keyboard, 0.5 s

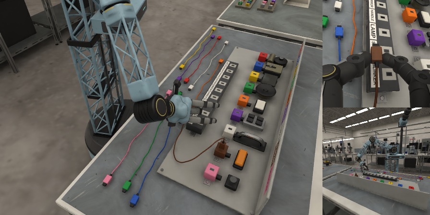R 122 675 703, 56 56 61, 81 -23 -54, 13, tips 0 -19 175, 30 96 175, 0 18 177, -30 96 175. Base. Camera 773, 0 69 72, 100 0 0

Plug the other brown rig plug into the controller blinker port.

> d8 r23 s4 k27 j14 x13 thumb 0 12 -9 index 0 0 1 middle 0 -16 -16
